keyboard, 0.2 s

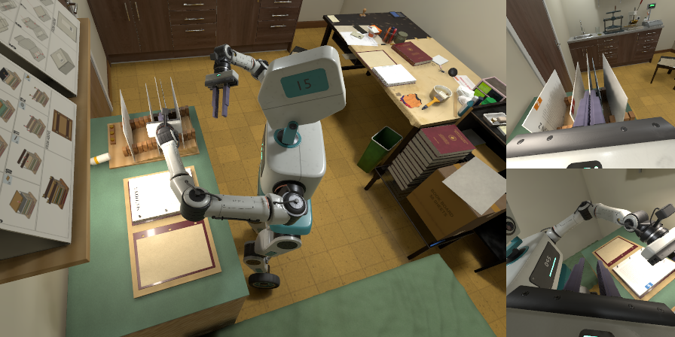R -42 766 813, 2 45 -89, -86 46 21, 30. L -295 888 901, -28 40 87, 95 0 31, 2. Base. Camera 1151, 9 80 59, 99 -12 0

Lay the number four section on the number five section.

L> d1 r31 s1 i3 j1 x2
